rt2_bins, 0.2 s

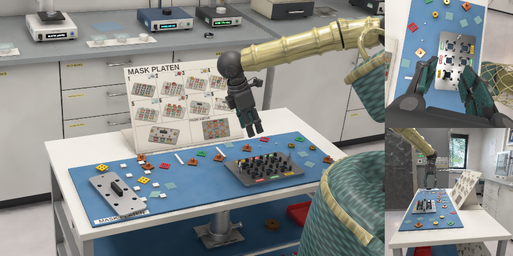R 721 -138 165, -9 -37 -92, -97 22 0, 54. Camera -551 823 963, 77 -45 -46, -48 -88 6

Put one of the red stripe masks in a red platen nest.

0 152 98 117 115 130 169 132
